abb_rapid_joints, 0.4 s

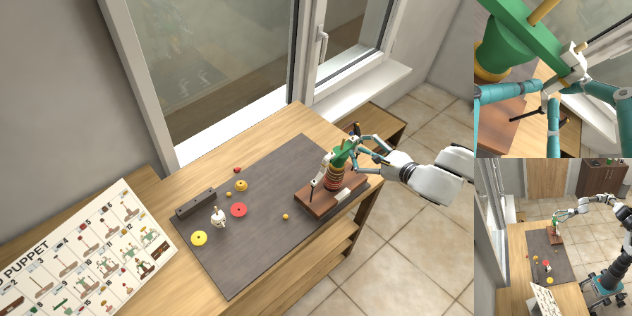R joints 129 118 -120 133 -145 54 -63, 502 -529 189, 84 -32 -44, -17 -92 35, 19, tips 0 -21 199, 11 7 198, -11 7 198. Torso joints 314. Base. Camera 232 157 950, 51 -40 -76, -68 -73 -7
MoveAbsJ [128.5,117.6,-119.8,132.5,-144.9,53.6,-63.1], vmax, fine, tool0;
g_MoveTo 18.8;
Set_thumb [0.0,-21.0,198.6];
Set_index [11.5,7.1,198.1];
Set_middle [-11.0,6.8,198.2];
Set_torso [313.7];
Set_base [0.0,0.0,0.0];

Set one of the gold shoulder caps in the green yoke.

MoveAbsJ [128.4,117.9,-119.5,132.8,-144.7,53.7,-63.4], vmax, fine, tool0;
g_MoveTo 36.5;
Set_thumb [0.0,-25.3,200.1];
Set_index [21.3,12.5,199.1];
Set_middle [-21.6,12.0,200.0];
Set_base [0.0,0.1,0.0];
